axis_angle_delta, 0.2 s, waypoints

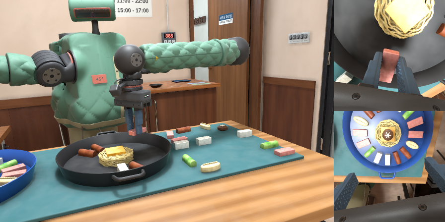R 535 -569 291, 0 0 -100, 0 -100 0, 110. L 643 -139 91, -1 0 -100, -95 -31 0, 24. Base. Camera 1332 -498 313, -80 56 -22, 58 81 -5

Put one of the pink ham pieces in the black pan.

right position: 0.0 0.0 0.0
left position: -0.5 -5.7 0.0; rotation: -0.03 -0.02 -1.00 10.0; gripper: 2.2
base: 0.0 0.0 0.0
